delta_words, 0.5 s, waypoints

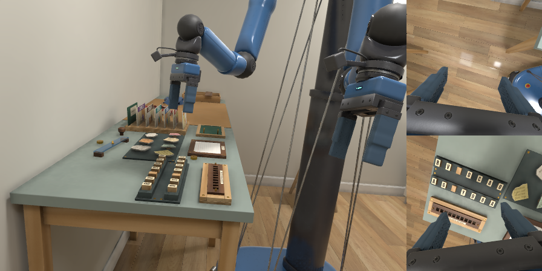R -58 139 859, -7 99 -12, -48 7 87, 94. L 265 136 476, -23 95 -24, -5 23 97, 94. Base. Camera 348, 2 25 97, 100 -7 0

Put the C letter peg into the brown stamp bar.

R right 1 near 3 tipnear 2 cw 34 tipright 4 L right 1 down 2 near 4 tipaway 0 B500501500
